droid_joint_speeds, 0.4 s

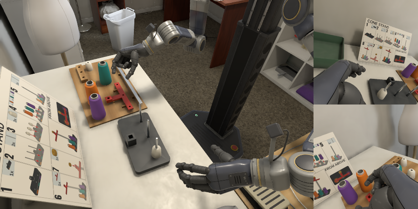R joints -42 10 24 109 -38 -68 98, 549 -139 166, 70 32 -64, 42 -91 0, 30, tips 15 16 124, 15 78 125, 6 43 74, -10 40 66, -22 39 60. L joints 65 65 -80 58 126 -62 -14, 573 298 170, -9 -82 -57, -99 11 0, 96, tips 15 12 123, 21 -106 124, 4 -106 125, -13 -107 122, -28 -104 102. Torso joints 608. Base. Camera 843 442 663, -44 -53 -72, -79 61 3

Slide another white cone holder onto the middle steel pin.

[0.39, -0.20, 0.26, 0.17, 0.38, 0.22, -0.32, 0.68, 0.000, 0.000, 0.000, 0.000, 0.000, 0.000, 0.000, 0.000, 0.000, 0.000, 0.000, 0.000, 0.000, 0.000, 0.000, 0.00, 0.00, 0.00, 0.00, 0.00, 0.00, 0.00, 0.00, 0.000, 0.000, 0.000, 0.000, 0.000, 0.000, 0.000, 0.000, 0.000, 0.000, 0.000, 0.000, 0.000, 0.000, 0.000, 0.000, 0.000, 0.000, 0.000]
